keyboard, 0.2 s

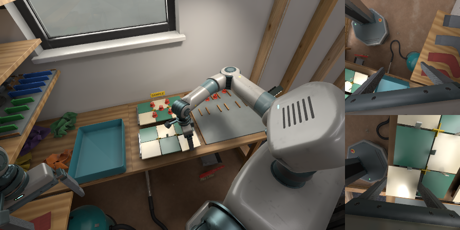R 46 752 547, 15 99 3, -23 0 97, 107. L -372 502 137, 0 100 0, -76 0 -65, 128. Base. Camera 817, -4 70 71, 100 6 0

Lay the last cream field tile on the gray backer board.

R> a2 f1 x10
